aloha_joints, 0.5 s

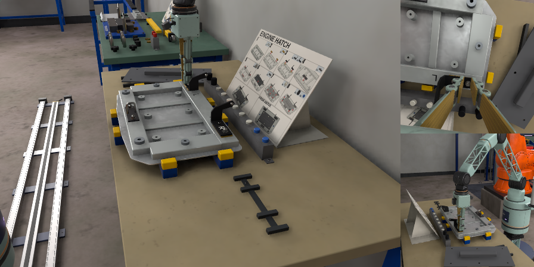R joints -30 43 87 0 50 30, 783 431 94, 1 0 -100, 0 100 0, 22. Torso joints 22. Camera 467 -842 558, 25 84 -48, 96 -28 0
[-0.522, 0.747, 1.514, -0.008, 0.873, 0.524, 0.13, 0.022]

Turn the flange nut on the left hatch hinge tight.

[-0.531, 0.752, 1.507, -0.004, 0.883, 0.532, 0.13, 0.022]
